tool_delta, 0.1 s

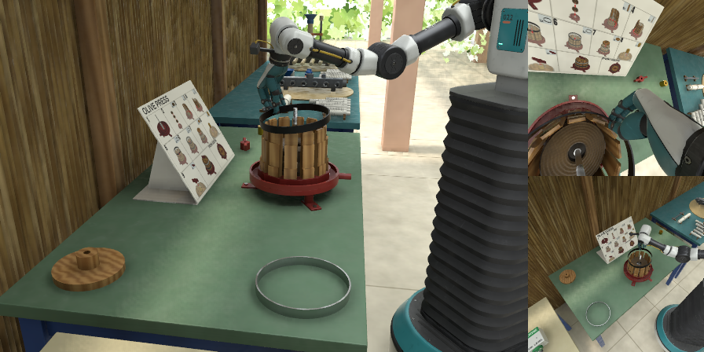R 32 338 1415, 26 94 -24, -60 35 72, 0, tips 16 42 124, 22 53 125, 6 52 126, -12 45 118, -27 50 110. Base. Camera 560, 0 36 93, 100 0 0

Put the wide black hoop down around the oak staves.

R500500499500501499500t502540475i497478488m499489494r501497498l500500500 B500500500
